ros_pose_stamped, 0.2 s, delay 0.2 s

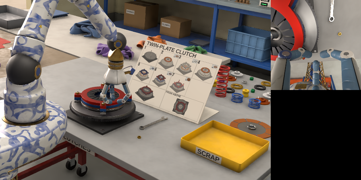R 436 -60 125, 0 0 -100, -58 -82 0, 24, tips 0 -20 132, 17 11 132, -17 10 133. Base. Camera -721 -1141 822, 71 60 -37, 66 -75 6
pose: {position: {x: 0.4364, y: -0.0604, z: 0.1250}, orientation: {x: -0.953, y: 0.302, z: 0.001, w: 0.001}}
gripper: {position: 0.0243}
thumb: {thumb_x: 0.0000, thumb_y: -0.0200, thumb_z: 0.1323}
index: {index_x: 0.0174, index_y: 0.0106, index_z: 0.1325}
middle: {middle_x: -0.0174, middle_y: 0.0102, middle_z: 0.1326}
base: {forward: 0.0000, left: 0.0000, turn_left: 0.000}

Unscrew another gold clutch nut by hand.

pose: {position: {x: 0.4260, y: -0.0186, z: 0.1324}, orientation: {x: -0.780, y: 0.626, z: 0.002, w: -0.002}}
gripper: {position: 0.0241}
thumb: {thumb_x: 0.0000, thumb_y: -0.0199, thumb_z: 0.1318}
index: {index_x: 0.0170, index_y: 0.0104, index_z: 0.1322}
middle: {middle_x: -0.0176, middle_y: 0.0094, middle_z: 0.1323}
base: {forward: -0.0001, left: 0.0000, turn_left: 0.000}
